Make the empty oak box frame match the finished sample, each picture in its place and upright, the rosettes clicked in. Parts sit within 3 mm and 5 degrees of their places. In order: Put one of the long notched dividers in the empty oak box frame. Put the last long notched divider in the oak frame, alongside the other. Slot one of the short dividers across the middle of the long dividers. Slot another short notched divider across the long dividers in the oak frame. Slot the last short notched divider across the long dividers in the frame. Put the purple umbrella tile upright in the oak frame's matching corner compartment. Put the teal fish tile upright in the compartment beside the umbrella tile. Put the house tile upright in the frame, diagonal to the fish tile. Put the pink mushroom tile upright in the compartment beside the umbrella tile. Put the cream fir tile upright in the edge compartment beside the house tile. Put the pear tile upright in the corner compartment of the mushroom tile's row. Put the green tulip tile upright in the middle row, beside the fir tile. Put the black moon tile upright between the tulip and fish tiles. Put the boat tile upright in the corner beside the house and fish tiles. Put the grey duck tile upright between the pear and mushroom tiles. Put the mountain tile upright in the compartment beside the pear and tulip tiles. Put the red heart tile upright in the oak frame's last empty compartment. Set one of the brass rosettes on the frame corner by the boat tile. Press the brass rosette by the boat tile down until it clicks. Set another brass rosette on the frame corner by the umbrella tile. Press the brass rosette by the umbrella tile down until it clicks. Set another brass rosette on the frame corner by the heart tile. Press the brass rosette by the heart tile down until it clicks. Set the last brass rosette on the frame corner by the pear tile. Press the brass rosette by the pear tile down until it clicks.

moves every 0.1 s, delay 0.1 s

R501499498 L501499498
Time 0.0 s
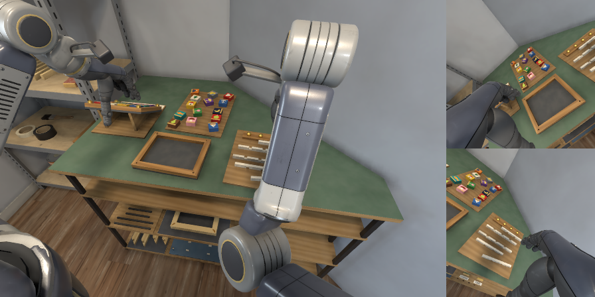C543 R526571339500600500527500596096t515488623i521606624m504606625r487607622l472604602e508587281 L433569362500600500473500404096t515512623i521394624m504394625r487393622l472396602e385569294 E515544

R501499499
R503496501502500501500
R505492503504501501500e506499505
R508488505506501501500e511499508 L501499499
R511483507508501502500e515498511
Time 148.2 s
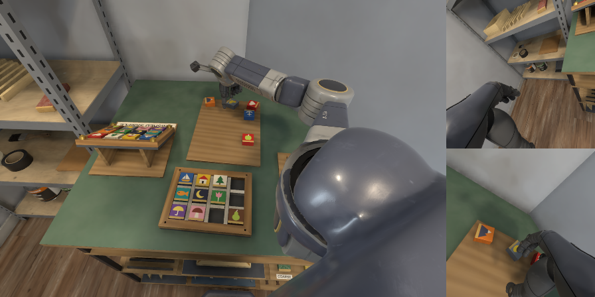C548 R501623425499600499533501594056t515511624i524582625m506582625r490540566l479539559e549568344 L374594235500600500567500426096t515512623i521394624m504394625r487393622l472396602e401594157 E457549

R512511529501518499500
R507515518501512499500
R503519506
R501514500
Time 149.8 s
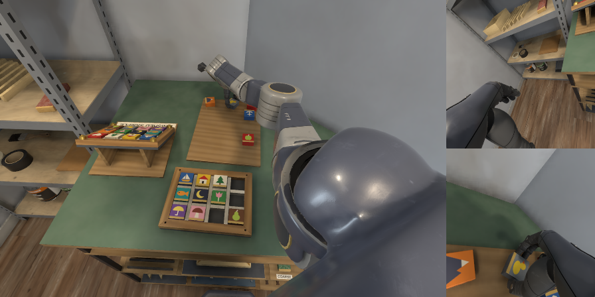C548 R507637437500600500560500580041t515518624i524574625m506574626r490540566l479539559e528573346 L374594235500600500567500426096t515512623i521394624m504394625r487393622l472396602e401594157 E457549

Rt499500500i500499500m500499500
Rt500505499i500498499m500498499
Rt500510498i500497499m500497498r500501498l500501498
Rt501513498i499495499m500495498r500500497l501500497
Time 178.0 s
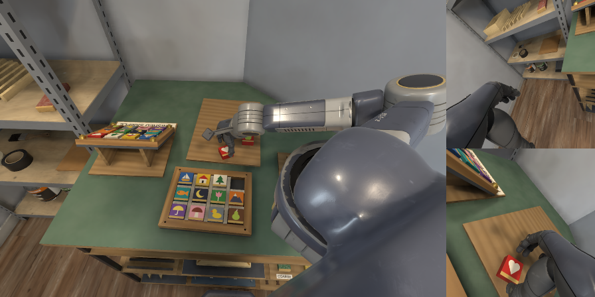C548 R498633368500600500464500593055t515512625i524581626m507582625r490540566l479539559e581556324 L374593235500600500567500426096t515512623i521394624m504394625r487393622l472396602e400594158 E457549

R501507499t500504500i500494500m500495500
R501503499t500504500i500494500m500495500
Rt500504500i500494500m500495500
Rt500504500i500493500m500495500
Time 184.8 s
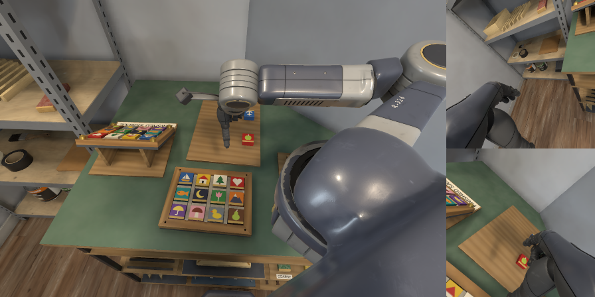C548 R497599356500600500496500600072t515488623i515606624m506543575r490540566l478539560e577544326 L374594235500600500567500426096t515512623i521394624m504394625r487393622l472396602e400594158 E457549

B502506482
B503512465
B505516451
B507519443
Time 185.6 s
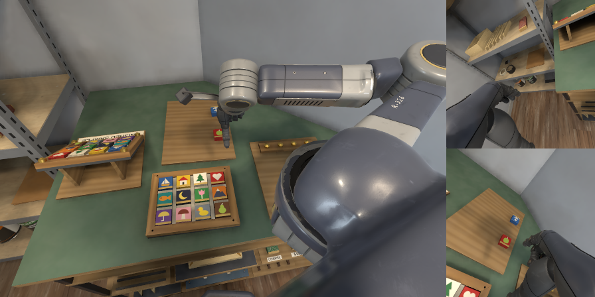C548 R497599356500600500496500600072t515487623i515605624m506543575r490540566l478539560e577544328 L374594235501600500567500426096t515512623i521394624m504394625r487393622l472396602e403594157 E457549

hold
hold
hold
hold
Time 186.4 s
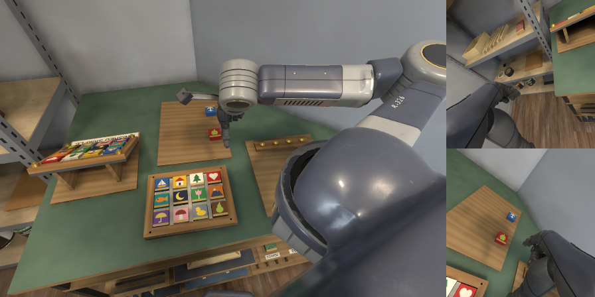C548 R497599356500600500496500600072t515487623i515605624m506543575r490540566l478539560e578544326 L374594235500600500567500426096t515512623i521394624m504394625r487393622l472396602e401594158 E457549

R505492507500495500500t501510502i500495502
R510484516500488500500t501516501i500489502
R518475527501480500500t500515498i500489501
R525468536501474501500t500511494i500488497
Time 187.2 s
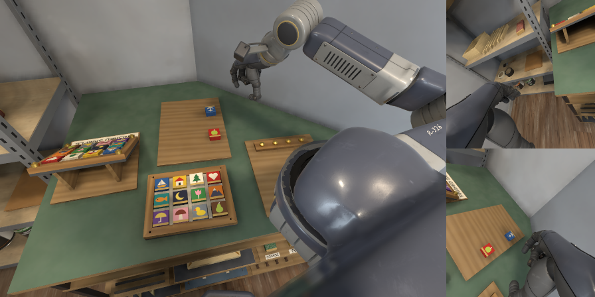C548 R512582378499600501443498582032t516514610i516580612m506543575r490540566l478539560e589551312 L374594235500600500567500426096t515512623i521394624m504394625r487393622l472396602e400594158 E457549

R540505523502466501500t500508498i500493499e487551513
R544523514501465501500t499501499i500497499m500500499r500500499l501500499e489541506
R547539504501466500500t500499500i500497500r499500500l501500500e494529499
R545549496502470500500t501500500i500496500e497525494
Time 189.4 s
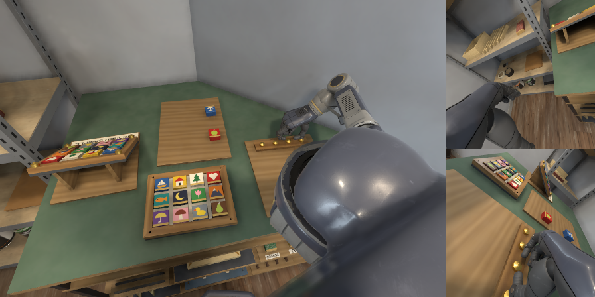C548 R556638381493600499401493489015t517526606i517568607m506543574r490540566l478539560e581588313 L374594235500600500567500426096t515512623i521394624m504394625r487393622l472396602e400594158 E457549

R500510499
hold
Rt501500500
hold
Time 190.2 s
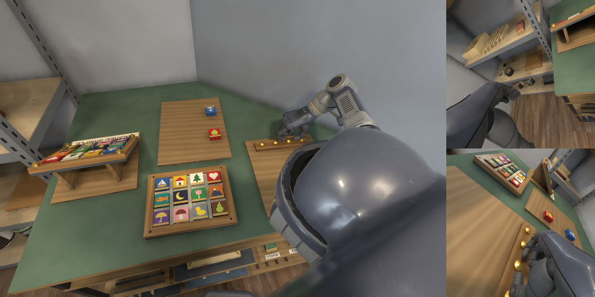C548 R556638381495600500401495489015t517525606i517568607m506543574r490540566l478539560e581589313 L374594235500600500567500426096t515512623i521394624m504394625r487393622l472396602e400594158 E457549

R501484498t501500500
R500489498t499500500
Rt499500500
hold
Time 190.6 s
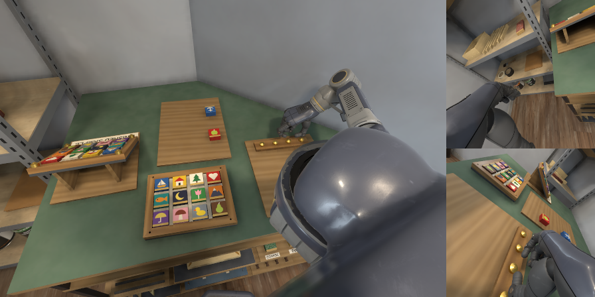C548 R556634380493600500401493489016t517525606i517568607m506543574r490540566l478539560e582588312 L374594235500600500567500426096t515512623i521394624m504394625r487393622l472396602e400594158 E457549

R500499499
hold
R501497499e502496500
R500488499e504492500
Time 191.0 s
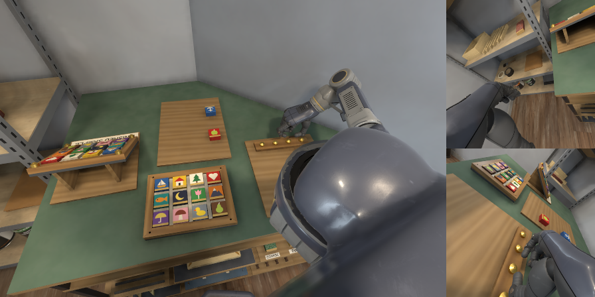C548 R555634380493600500401493489016t517525607i517568607m506543574r490540566l478539560e582588312 L374594235500600500567500426096t515512623i521394624m504394625r487393622l472396602e400594157 E457549

R497477500500502500500
R480472503500509500500
R461471507500516500500
R446477510500521500500e498506498
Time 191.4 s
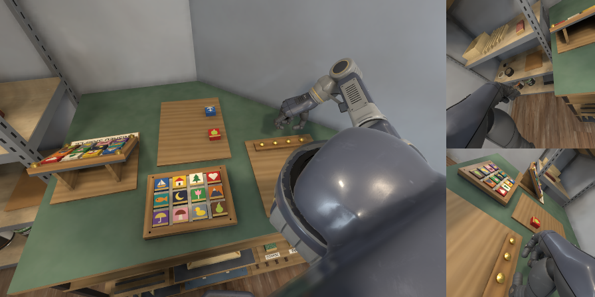C548 R549624382493600500400493498016t517525607i517568607m506543574r490540566l478539560e583585312 L374594235500600500567500426096t515512623i521394624m504394625r487393622l472396602e400594158 E457549

R438484513500525500500e495507501
R437488513500526501500e493506505
R442490511500524501500e492503509
R456492508501518501500e493500510
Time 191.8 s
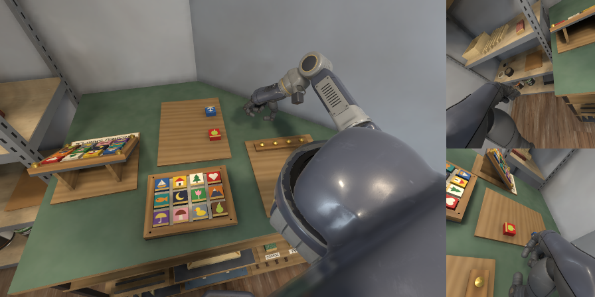C548 R523617388494600502406494534016t517525607i517568607m506543574r490540566l478539560e582588313 L374594235500600500567500426096t515512623i521394624m504394625r487393622l472396602e400594158 E457549

R472495505501511501500
R487497502501506501500
hold
hold
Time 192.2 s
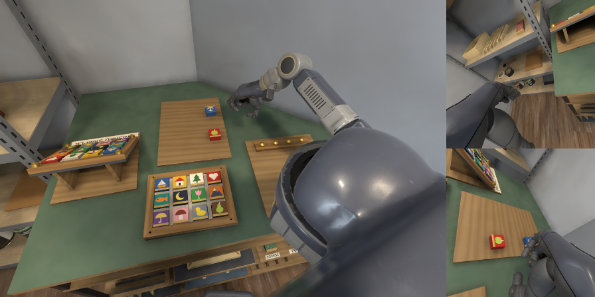C548 R512615390493600504413493548016t517525607i517568607m506543574r490540566l478539560e579587316 L374594235500600500567500426096t515512623i521394624m504394625r487393622l472396602e400594157 E457549

hold
hold
B500503495
B500510481
B501519463
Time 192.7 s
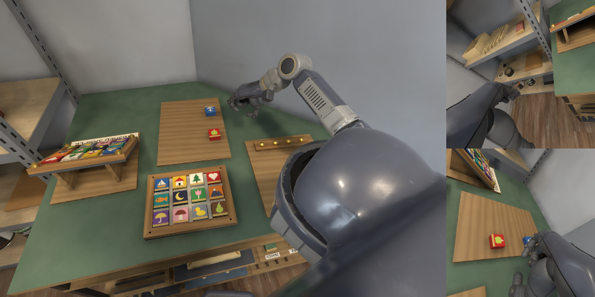C548 R512615390493600504413492548016t517525607i517568607m506543574r490540566l478539560e579587315 L374594235500600500567500426096t515512623i521394624m504394625r487393622l472396602e400594157 E457549

B501525451
B501526450
B501521459
B501513476
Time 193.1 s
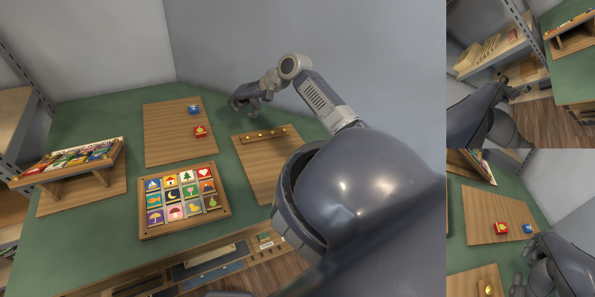C548 R512615390493600504413492548016t517525607i517568607m506543574r490540566l478539560e579587316 L374594235500600500567500426096t515512623i521394624m504394625r487393622l472396602e401594158 E457549

hold
hold
hold
R501499499
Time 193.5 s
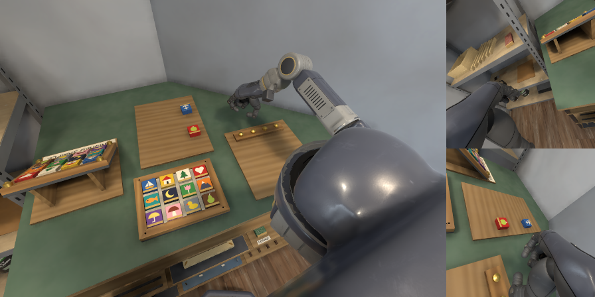C548 R513615390493600504413492548016t517525607i517568607m506543574r490540566l478539560e580588316 L374594235500600500567500426096t515512623i521394624m504394625r487393622l472396602e401594158 E457549

hold
hold
hold
hold
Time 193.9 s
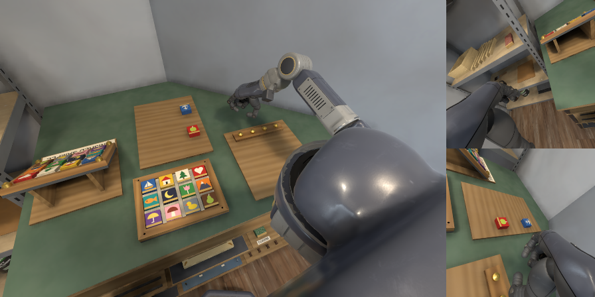C548 R512615390493600504413492548016t517525607i517568607m506543574r490540566l478539560e579587316 L374594235500600500567500426096t515512623i521394624m504394625r487393622l472396602e401594158 E457549

hold
R510502502
R522506506
R537511511
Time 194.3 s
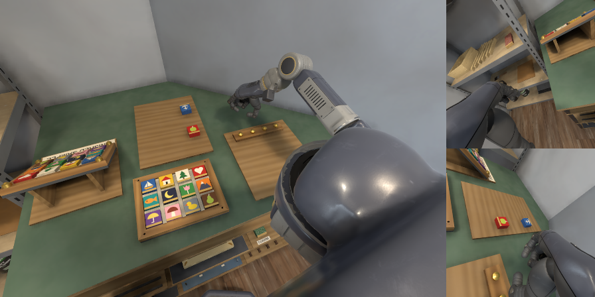C548 R514616391493600504412492548016t517525607i517568607m506543574r490540566l478539560e579588315 L374594235500600500567500426096t515512623i521394624m504394625r487393622l472396602e400594157 E457549

R546517514
R543529513e501505495
R534537509
R519533505500500499500
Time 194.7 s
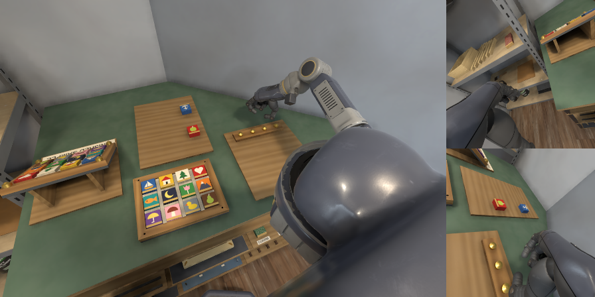C548 R531624396493600504413492548016t517525607i517568607m506543574r490540566l478539560e580590313 L374594235500600500567500426096t515512623i521394624m504394625r487393622l472396602e400594158 E457549

R506524501
R501512499
hold
R500499499
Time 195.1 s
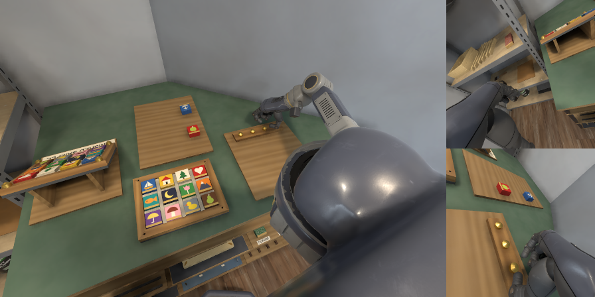C548 R536636398494600503412493548016t517525607i517568607m506543574r490540566l478539560e578594312 L374594235500600500567500426096t515512623i521394624m504394625r487393622l472396602e400594157 E457549

hold
R500500499
R500506499
R500513498
R499513498
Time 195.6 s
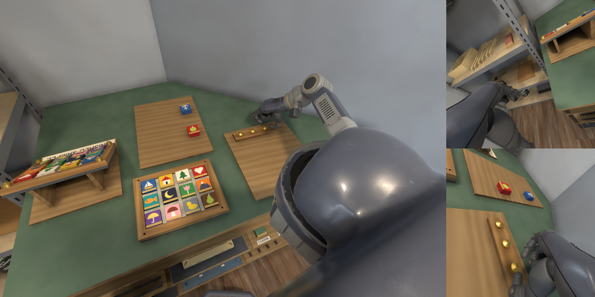C548 R536637398494600504412493548016t517525607i517568607m506543574r490540566l478539560e578594312 L374594235500600500567500426096t515512623i521394624m504394625r487393622l472396602e400594158 E457549

R500509499500499500500
R500504499
R500501499500500500500
hold
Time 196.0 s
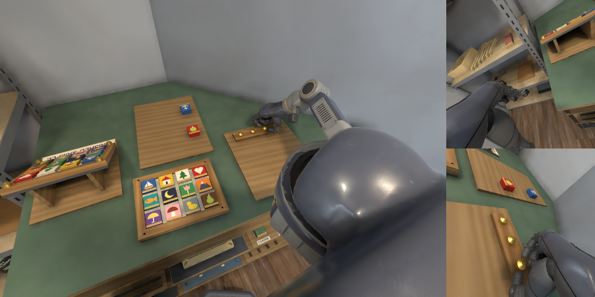C548 R536641398494600503412493547015t517525606i517568607m506543574r490540566l478539560e577596311 L374594235500600500567500426096t515512623i521394624m504394625r487393622l472396602e400594158 E457549

hold
Rt500505500i500495500
hold
hold
Ri501495500
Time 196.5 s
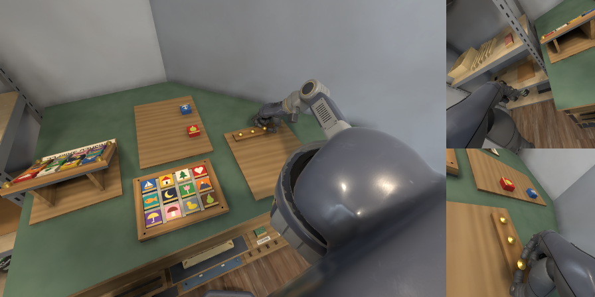C548 R536641398494600503412493547010t517529606i518565608m506543574r490540566l478539560e577596311 L374594235500600500567500426096t515512623i521394624m504394625r487393622l472396602e400594158 E457549

Ri501495500
Rt501501501i501495500
Rt501499500i500499499
Rt501501499i500498498m500500498r500500498l501500498
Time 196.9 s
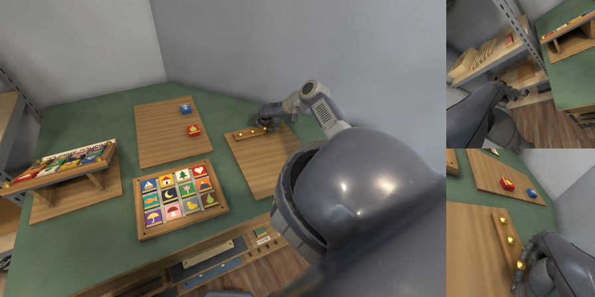C548 R536641398494600503412493547007t517530606i518561608m506543574r490540566l478539560e577596311 L374594235500600500567500426096t515512623i521394624m504394625r487393622l472396602e400594158 E457549

Rt501502499i500497498m500500497r500500497
Rt500503500l501500497
R500500499t500503500i500496499m500500497r500500497
Rm500500497r500500497l500500497
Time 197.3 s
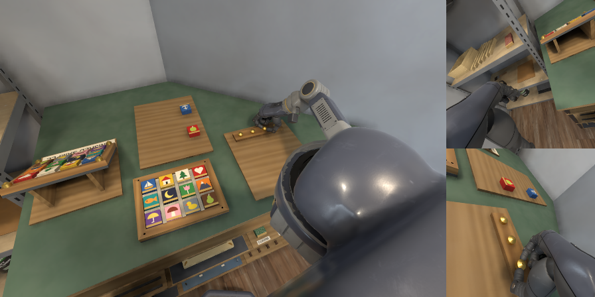C548 R536641398494600503412493547006t517531606i518561607m506543571r490540564l479539557e577596311 L374594235500600500567500426096t515512623i521394624m504394625r487393622l472396602e400594158 E457549

R500498500m500500497r500500497
R500494500i501496498m500500497r500500497l500500498
R500489499m500500497r500500497l500501498e504493501
R501485499
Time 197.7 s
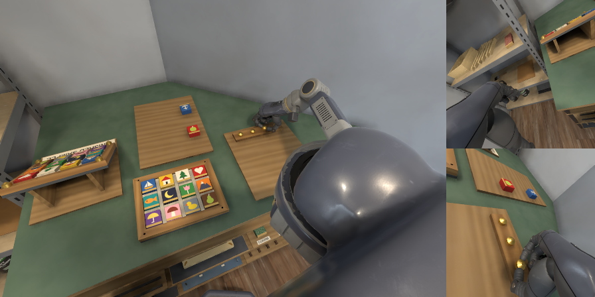C548 R536640398494600503412493547006t518532606i518561608m506543567r490540560l479539555e577596311 L374594235500600500567500426096t515512623i521394624m504394625r487393622l472396602e400594157 E457549

R499476498m500501498r500501498l500501498
R495464496500499500500
R483464489500496500500
R464476479500491500500t500502498r499502499e502494503
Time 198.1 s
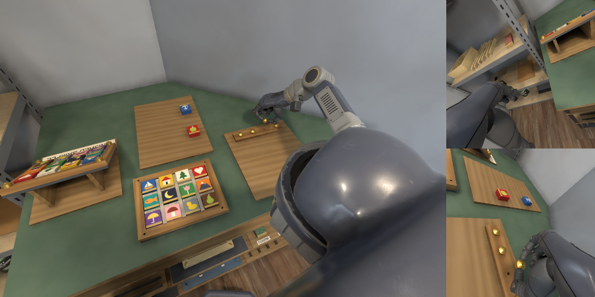C548 R534628397494600503412493546006t518532606i518561608m506544565r490541558l478541552e579592312 L374594235500600500567500426096t515512623i521394624m504394625r487393622l472396602e400594157 E457549

R450488472500489500500e499499503
R445496468499488500500e494504505
R444499468499487500500e490505508
R445499468500487500500e488504511
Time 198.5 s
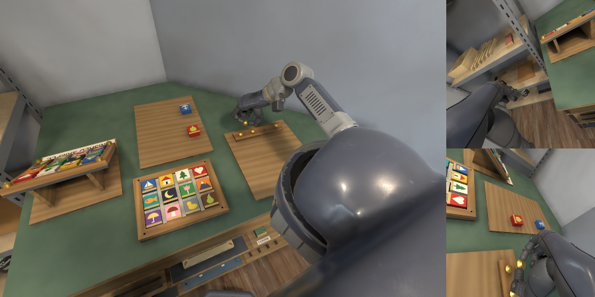C548 R512623385494600502405494530006t518532606i518561608m506544565r490543557l478541552e579591314 L374594235500600500567500426096t515512623i521394624m504394625r487393622l472396602e400594158 E457549

R446499468500488500500e486503514
R446500468500488500500e483502517
R445500468500487500500e479501520
R445499469500487500500e476500522
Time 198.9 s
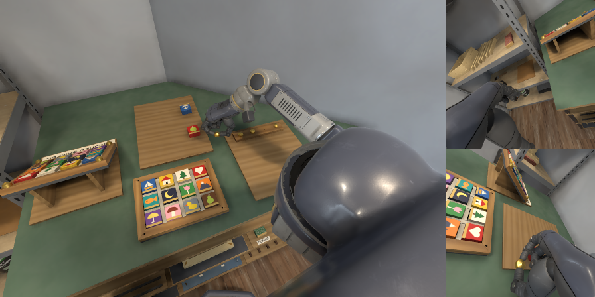C548 R488623371495600501401495512006t518532606i518561608m506544565r489543557l478541552e573592320 L374594235500600500567500426096t515512623i521394624m504394625r487393622l472396602e400594158 E457549

R445499469500488500500e472499523
R445499468500488500500e468497524
R445499468500488500500e464496524
R446499469500488500500e460496523
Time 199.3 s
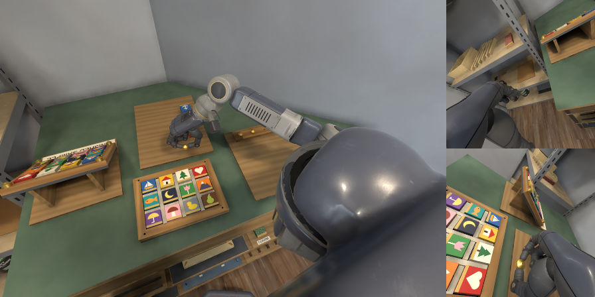C548 R463623357496600499400496492006t518532606i518561608m506544565r489543557l478541552e561591330 L374594235500600500567500426096t515512623i521394624m504394625r487393622l472396602e401594157 E457549

R446499469500488500500e456495521
R446499469501488501500e452494518
R451506471501489501500e455498511
R461519477500491500500e462504504
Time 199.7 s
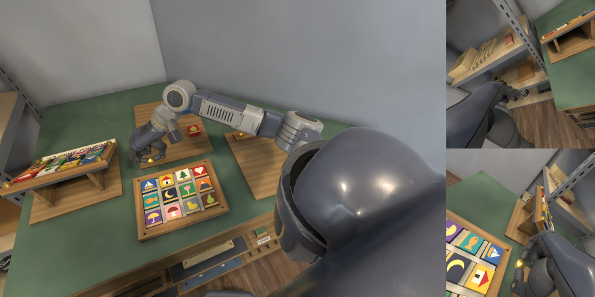C548 R439623344496600499404496474006t518532606i518561608m506544565r489543557l478541552e542588340 L374594235500600500567500426096t515512623i521394624m504394625r487393622l472396602e401594157 E457549

R475527484500494500500e475509498
R490525493500497501500
R499517499
R502507500
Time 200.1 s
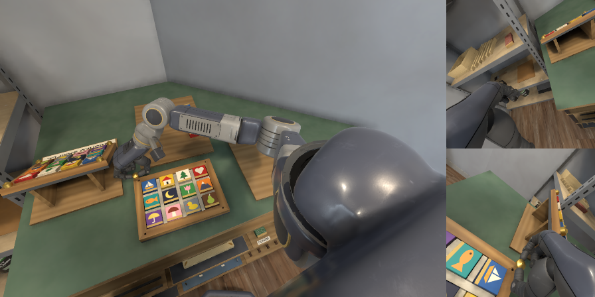C548 R429634339497600498406496466006t518532606i518561608m506544565r489543557l478541552e530592340 L375594235500600500567500426096t515512623i521394624m504394625r487393622l472396602e401594157 E457549

hold
hold
R501499500
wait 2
R502499501
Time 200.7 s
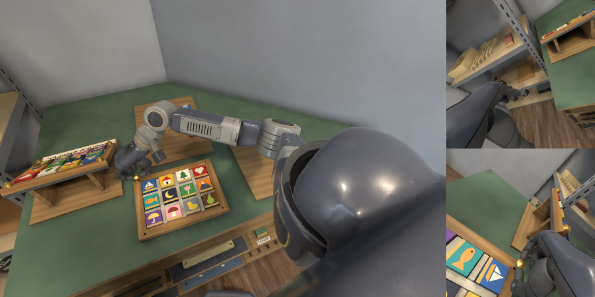C548 R429635339496600499406496467006t518532606i518561608m506544565r489543557l478541552e531593339 L374594235500600500567500426096t515512623i521394624m504394625r487393622l472396602e401594157 E457549

hold
hold
hold
R501502500
R501505500501500500500
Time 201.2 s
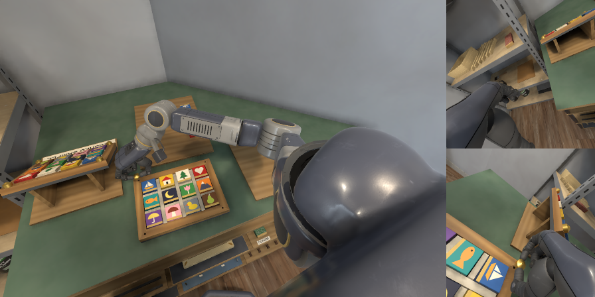C548 R429635339496600499406496467006t518532606i518561608m506544565r489543557l478541552e531593339 L374594235500600500567500426096t515512623i521394624m504394625r487393622l472396602e401594157 E457549

R501506499
R501504499
R501503500
R501504500
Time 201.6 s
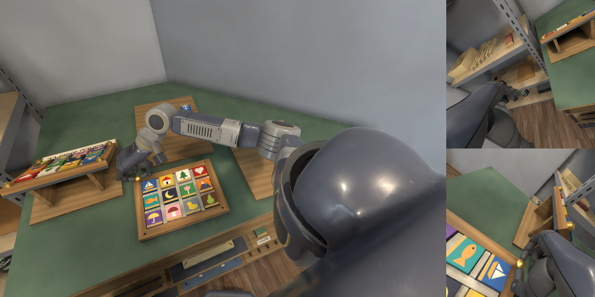C548 R429637339496600499406496467006t518532606i518561608m506544565r489543557l478541552e531594339 L374594235500600500567500426096t515512623i521394624m504394625r487393622l472396602e401594157 E457549

R501504499
R501503499
hold
hold
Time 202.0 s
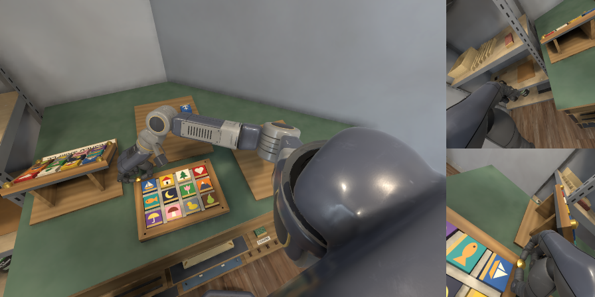C548 R429639339496600499406496467006t518532606i518561608m506544565r489543557l478541552e531595338 L374594235500600500567500426096t515512623i521394624m504394625r487393622l472396602e401594157 E457549

hold
R501499500499500502500t499501499i500498499
R500499500499500503500t501500500i500499500
R501498500t500498500i500501500
R501497499500500501500t500496501i500503500
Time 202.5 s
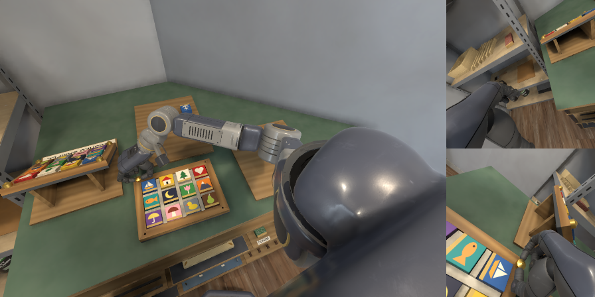C548 R429639339494600499406494467006t518532606i518562608m506544565r489543557l478541552e531596337 L374594235500600500567500426096t515512623i521394624m504394625r487393622l472396602e401594157 E457549

Rt500497500
Rt500498500i500502500
R501499499i500502500m500499504r500500502l500499503
Rm500500506r501497504l500499504
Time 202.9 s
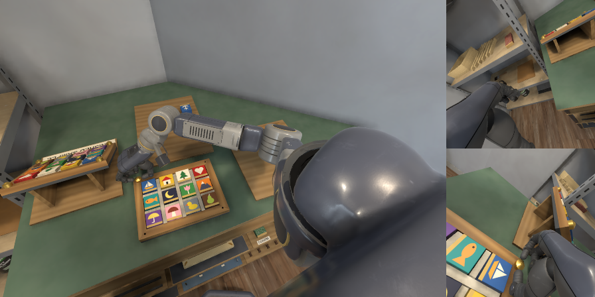C548 R429638339493600499406493467011t518528606i518565608m506544565r489543557l478541552e532596337 L374594235500600500567500426096t515512623i521394624m504394625r487393622l472396602e401594157 E457549

Rm500500506r501497504l500499503
Rm500500505r500500502
Ri499500500r500500502l501500502
R501500499m500500502r500500502
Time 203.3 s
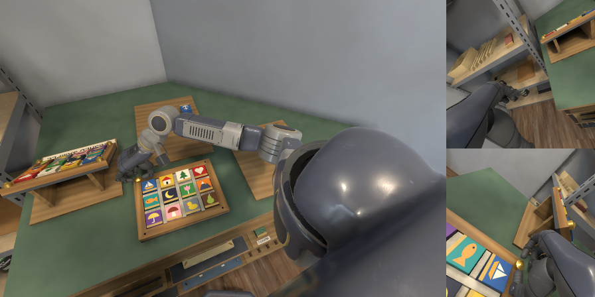C548 R429638339493600499406493467012t518528606i518566608m506544572r490540561l478540556e532596337 L374594235500600500567500426096t515512623i521394624m504394625r487393622l472396602e401594157 E457549

Rr500500502
Rm500500501r500500502l500500502
Rr500500502
Rr500500502
Rt500505500i501495500r500500502
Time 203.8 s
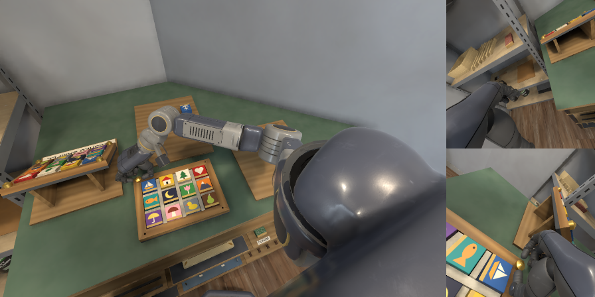C548 R429638339493600499406493467012t518528606i517566608m506543574r490540565l478539559e532596337 L374594235500600500567500426096t515512623i521394624m504394625r487393622l472396602e401594157 E457549

R500500500499500501500
Ri501495500
R501499500t499497500i500495500
Rt500498500i500499499
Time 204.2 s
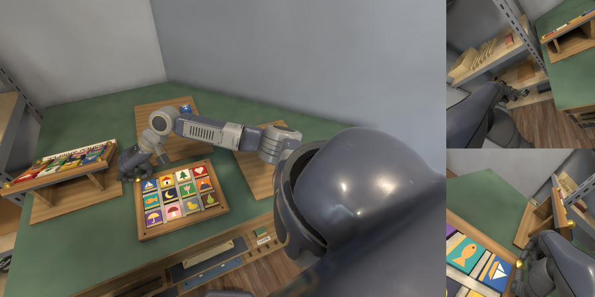C548 R429638339493600498406492467006t518531606i518562608m506543574r490540566l478539559e532596337 L374594235500600500567500426096t515512623i521394624m504394625r487393622l472396602e401594157 E457549

Rt500503498i501495497m500500499r500500499l501500499
R501502500t501509496i502492495m500500497r500500497l501500497
R501505499
R501508499m500500497r500500497
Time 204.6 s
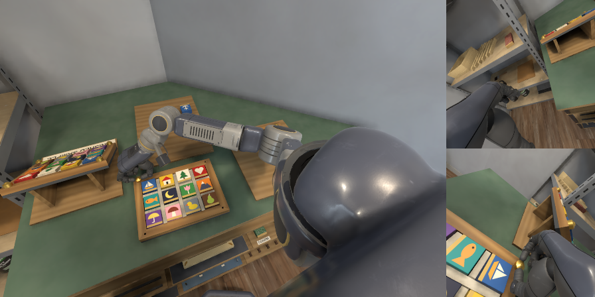C548 R429639339492600498406492467006t518531606i519561607m506543572r490540564l479540557e532596337 L374594235500600500567500426096t515512623i521394624m504394625r487393622l472396602e401594158 E457549

R501512499m500500497r500500497l500500498
R501515499i501490496m500500497l500500498
R500516499t501508497m500500497r500500497l500500498e499503499
R500517499m500500497r500500497l500501498
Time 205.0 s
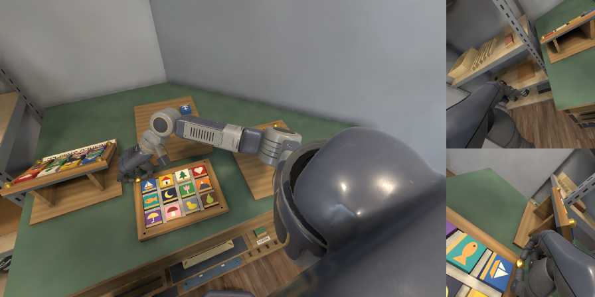C548 R428640340491600498406491467006t518532605i519562606m506543568r490540561l479540555e531598337 L374594235500600500567500426096t515512623i521394624m504394625r487393622l472396602e400594158 E457549

Rt501509497i502488496m500500497l500501498
hold
Ri502488495m500501497r500501498l500501498
hold
R500511498t500506498i501490496
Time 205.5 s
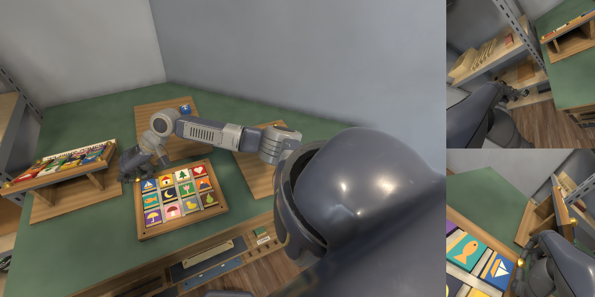C548 R428640340492600498406492467006t518532604i518562607m506544564r491541558l478541552e531597338 L374594235500600500567500426096t515512623i521394624m504394625r487393622l472396602e400594158 E457549

R500505498t500505499i501491497m500501499r499501499
R500500499t500503500i501492498
R500496499i501493498r499501499
R500494499t500502499i501494498r500502499
